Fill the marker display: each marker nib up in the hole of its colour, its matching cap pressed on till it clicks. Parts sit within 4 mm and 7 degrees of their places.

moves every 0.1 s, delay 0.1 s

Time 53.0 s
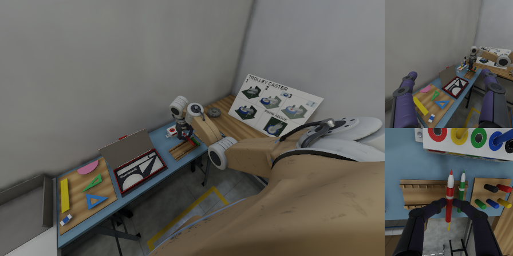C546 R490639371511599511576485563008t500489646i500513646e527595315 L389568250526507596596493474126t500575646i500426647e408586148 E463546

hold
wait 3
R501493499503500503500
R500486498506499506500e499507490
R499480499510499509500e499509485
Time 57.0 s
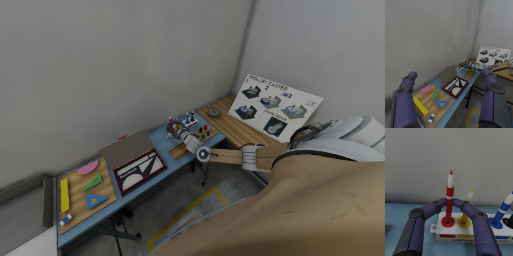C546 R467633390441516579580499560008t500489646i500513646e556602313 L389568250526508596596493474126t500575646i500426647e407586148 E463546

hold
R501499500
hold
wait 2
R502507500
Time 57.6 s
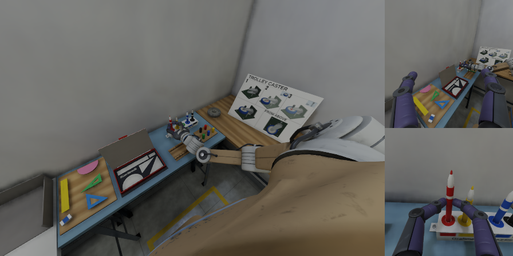C546 R467634390441516579580499560008t500489646i500513646e555602313 L389568250526507596596493474126t500575646i500426647e407586148 E463546

R502515500
R501515499
R501510499t500510496i500482492
Rt500504499i500494498
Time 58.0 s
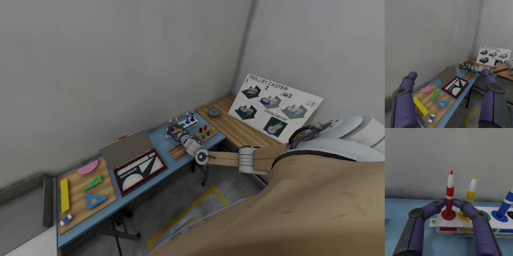C546 R467639390441516579580499560008t500489646i500513646e552603311 L389568250526508596596493474126t500575646i500426647e408586148 E463546

Rt500499500i500501500
R501499500t500497500i500503500
Rt500496500i500504500
hold
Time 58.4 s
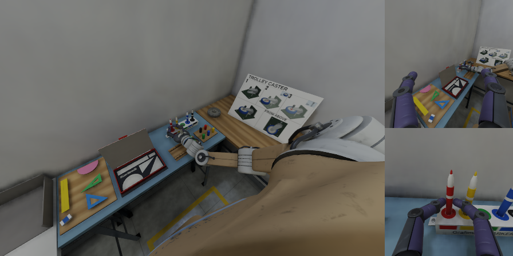C546 R467640391441516579580499560013t500486646i500516646e551603311 L389568250526507596596493474126t500575646i500426647e407586148 E463546

Rt500497500i500501500
hold
hold
Rt500499500
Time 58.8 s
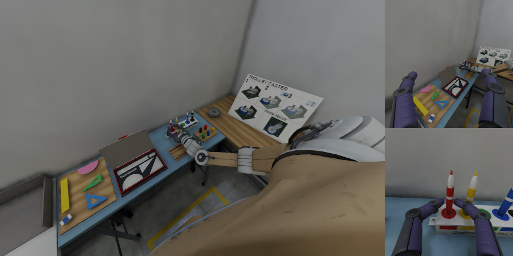C546 R467640391441516579580499560019t500482646i500518646e551603311 L389568250526507596596493474126t500575646i500426647e408586148 E463546

hold
Ri500501500
hold
R502498499500500499500
R504496496497500497500
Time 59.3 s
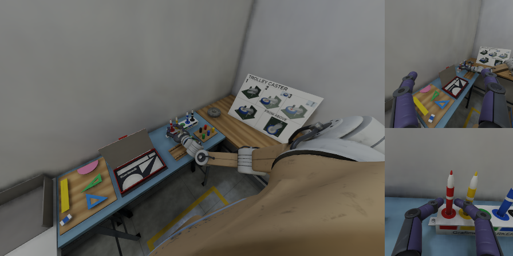C546 R467640391441516579580499560020t500482646i500518647e551603311 L389568250526507596596493474126t500575646i500426647e408586148 E463546

R507493492494501495500
R512490488491501492500e526493509
R515488486488501489500
R517487485486501488500
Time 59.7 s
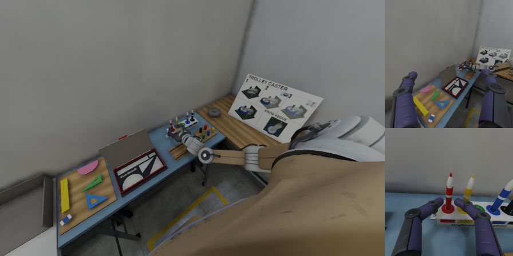C546 R470638387444529578581498559020t500482646i500518647e558602313 L389568250526507596596493474126t500575646i500426647e408586148 E463546

R517487487486501488500
R518488488486500487500
R518489489486500487500
R518489491486501487500
